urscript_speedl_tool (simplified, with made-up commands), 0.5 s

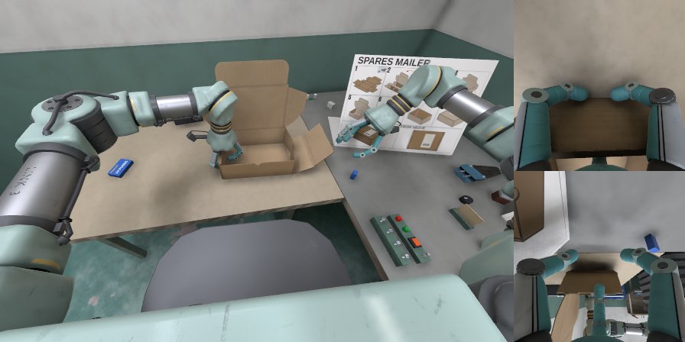R 308 416 440, -56 83 -8, -29 -28 -91, 71, tips 0 -43 145, 38 21 146, -38 22 146. L -123 479 424, -12 99 4, -61 -11 79, 36, tips 0 26 132, 23 -13 133, -22 -13 131. Base. Head -6 52. Camera 482, 0 79 61, 100 0 0

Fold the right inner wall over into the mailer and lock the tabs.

right: speedl(in_tool([-0.019, 0.011, 0.043, -0.04, -0.04, 0.00]), a=5)
right: rq_move(128)
right: set_thumb([0.000, 0.000, 0.000])
right: set_index([0.000, 0.000, 0.000])
right: set_middle([0.000, 0.000, 0.000])
left: speedl(in_tool([0.000, 0.000, 0.000, 0.00, 0.00, 0.00]), a=5)
left: rq_move(183)
left: set_thumb([0.000, 0.000, 0.000])
left: set_index([0.000, 0.000, 0.000])
left: set_middle([-0.004, -0.002, 0.003])
set_base([0.000, 0.000, 0.000])
set_head([0.00, 0.00])
